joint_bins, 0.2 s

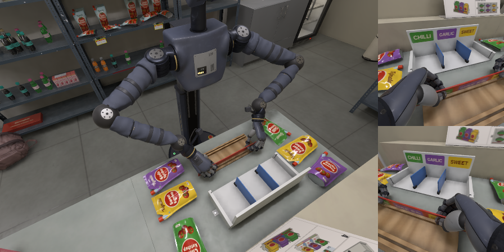R joints 75 61 -118 116 1 -23 126, 459 -150 862, -2 57 -82, 100 3 -1, 1, tips 18 42 124, 23 55 122, 4 60 126, -13 72 122, -28 74 109. L joints 60 50 -101 119 8 -42 119, 453 69 864, 1 -56 -83, -100 -3 1, 1, tips 16 -42 123, 20 -55 122, 5 -60 126, -13 -72 121, -27 -74 110. Torso joints 744. Base. Camera 817 -421 1658, -61 27 -75, 45 89 -5

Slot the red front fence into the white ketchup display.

132 130 126 132 131 127 126 0 128 128 128 128 128 128 128 128 128 128 128 128 128 128 128 130 129 128 131 131 126 127 0 128 128 128 128 128 128 128 128 128 128 128 128 128 128 128 128 128 128 128
